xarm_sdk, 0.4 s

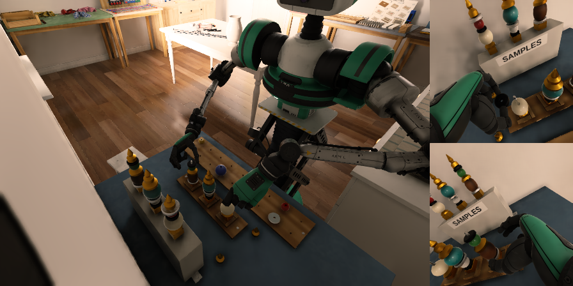R 480 -132 82, 32 88 -34, 94 -35 -1, 57, tips 15 11 125, 24 83 125, 6 82 125, -10 40 66, -21 39 60. L 494 136 147, 2 -27 -96, -100 1 -2, 15, tips 18 -26 107, 18 -68 107, 6 -45 62, -10 -43 56, -22 -42 51. Base. Camera 797 381 702, -50 -56 -66, -75 66 1
right.set_servo_cartesian([479.5, -132.3, 81.9, -178.6, -70.1, 68.3])
right.set_gripper_position(504)
right.move_thumb(15.4, 10.7, 124.6)
right.move_index(24.0, 82.7, 125.1)
right.move_middle(6.5, 82.5, 125.4)
right.move_ring(-10.1, 39.9, 65.8)
right.move_little(-21.2, 38.8, 59.9)
left.set_servo_cartesian([494.0, 136.4, 147.1, -178.7, -15.5, -90.8])
left.set_gripper_position(135)
left.move_thumb(17.7, -26.0, 106.8)
left.move_index(17.6, -67.5, 106.9)
left.move_middle(6.2, -45.0, 62.4)
left.move_ring(-10.1, -43.1, 55.8)
left.move_little(-21.9, -41.7, 51.1)
base.move(0.0, 0.0, 0.0)

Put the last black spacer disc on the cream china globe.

right.set_servo_cartesian([479.4, -132.2, 82.0, -178.7, -70.1, 68.4])
right.move_thumb(15.3, 10.4, 124.6)
right.move_middle(6.5, 82.6, 125.4)
right.move_ring(-10.2, 40.0, 65.6)
right.move_little(-20.9, 38.7, 59.8)
left.set_servo_cartesian([495.8, 131.7, 147.9, -178.5, -15.4, -90.6])
left.set_gripper_position(0)
left.move_thumb(18.6, -39.9, 101.2)
left.move_index(19.7, -55.0, 101.3)
left.move_middle(6.2, -45.0, 62.3)
left.move_ring(-10.4, -42.6, 55.9)
left.move_little(-21.4, -41.3, 51.4)
base.move(0.2, 0.1, 0.0)
